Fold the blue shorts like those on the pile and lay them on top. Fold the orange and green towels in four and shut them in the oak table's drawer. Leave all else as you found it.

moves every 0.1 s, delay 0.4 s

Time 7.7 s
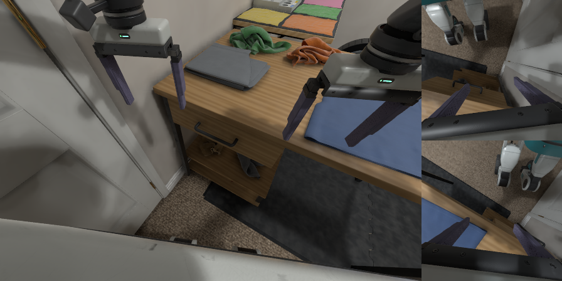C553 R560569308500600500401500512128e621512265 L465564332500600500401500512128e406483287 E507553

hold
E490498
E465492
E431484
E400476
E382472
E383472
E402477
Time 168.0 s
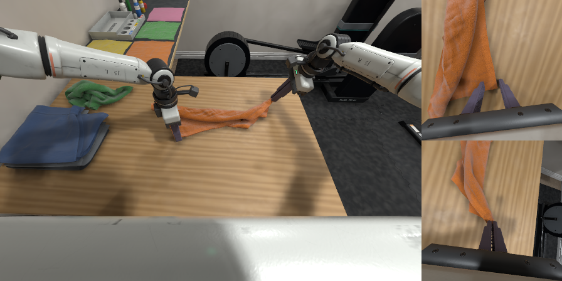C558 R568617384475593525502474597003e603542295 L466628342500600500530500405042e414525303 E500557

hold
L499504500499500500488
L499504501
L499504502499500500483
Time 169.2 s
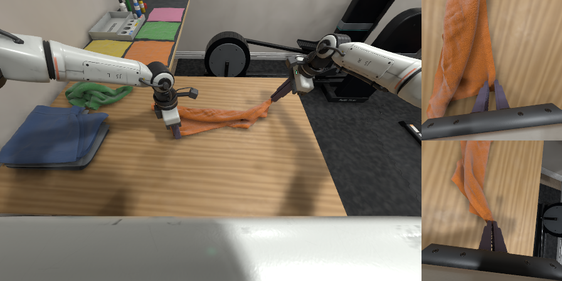C558 R568617384475593525502474597003e602542295 L466629344500600501531501405015e414525303 E500557

hold
L499504502
hold
hold
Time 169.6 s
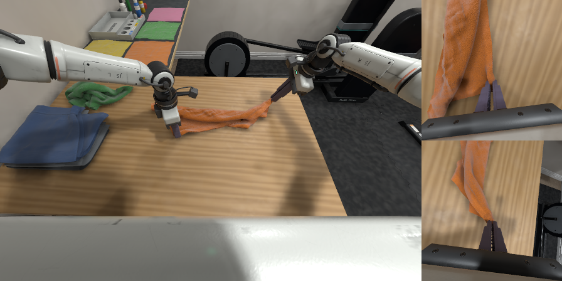C558 R568617384475593525502474597003e602542295 L466629344500600500531500405008e414525304 E500557

hold
hold
hold
R500497501500499500500 L498498501
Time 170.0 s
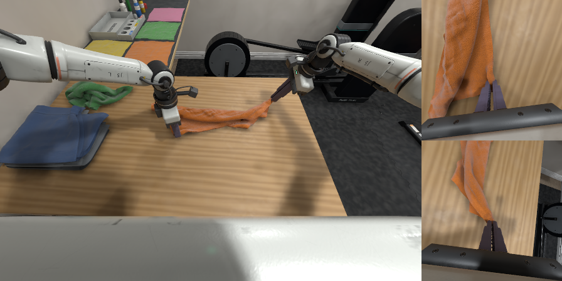C558 R568617384475593525502474597003e602542295 L466629345500600500531500405007e414526304 E500557

R500493501500498500500 L498491501
R500488500500497500500 L499481501500501500500
R499484499500496500500 L499473502
R499480498500495501500 L498468502
R499478497500494500500 L498465502
R499476497500494500500 L498464502500501500500
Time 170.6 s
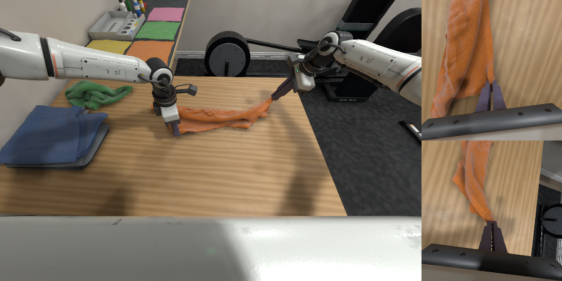C558 R568615384475593525500474597003e603541295 L465626345500600500531500405007e414525303 E500557

R498475497500495500500 L497464503
R499473496501497499500 L496464504503502502500e498478494
R499472495502498498500 L495464506506503504500e498475492
R499470493 L495464506508503504500e497476491
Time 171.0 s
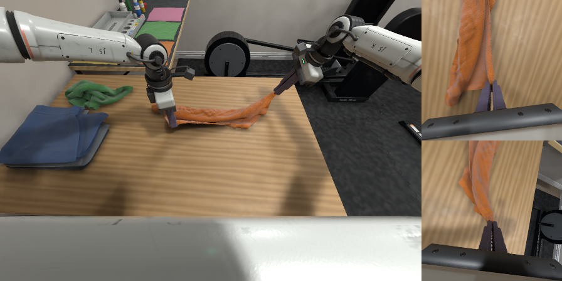C558 R567605383472593523491474596003e604537295 L465610346500600501529501404007e410516301 E500557

R498469491502500499500 L494465507508503504500
R498468489503500498500 L493465507508503504500
R498467487502500498500 L493465506508503504500
R497467487502500498500 L493465506508503504500
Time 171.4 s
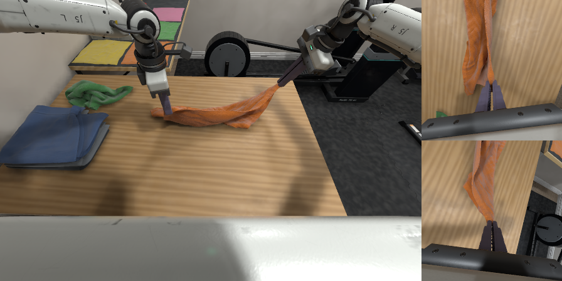C558 R567594382473593524488472595003e606533294 L463596348497600507526507404007e409509298 E500557

R497467486502500498500 L492465506508503505500
R496468486502499499500 L492465506508503505500
R497468486502500499500 L493466506507503504500
R496467486502502498500 L493466505506504503500e496484487
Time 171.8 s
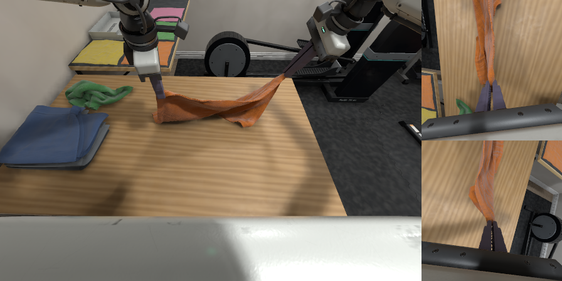C558 R566580377475593527487469594003e611527290 L460581351492598519521521404007e407500294 E500557

R496467486502503498500e504483492 L493466503505504502500e495485487
R495468485502504498500 L493467502503504501500e493489488
R496468484502506498500 L493468503502505500500e493492489
R496469484502506498500 L493468503502505500500
